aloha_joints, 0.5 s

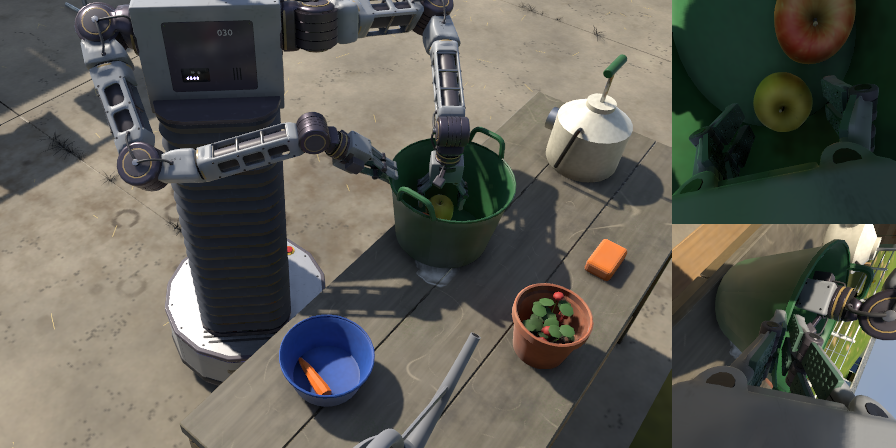R joints 54 -10 -80 91 -126 51 -81, 317 421 214, -4 81 -59, 13 59 80, 7. L joints 102 120 -121 122 -107 76 -5, 283 577 71, 0 1 -100, -17 -98 -1, 91. Torso joints 467. Camera 1501 167 1271, -69 7 -72, 9 100 2
[1.779, 2.095, -2.118, 2.121, -1.872, 1.319, -0.081, 0.82, 0.947, -0.182, -1.393, 1.586, -2.207, 0.885, -1.410, 0.06, 0.467]

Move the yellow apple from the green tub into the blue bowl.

[1.777, 2.057, -2.210, 2.076, -1.907, 1.225, -0.064, 0.82, 0.943, -0.177, -1.393, 1.591, -2.208, 0.876, -1.415, 0.00, 0.467]
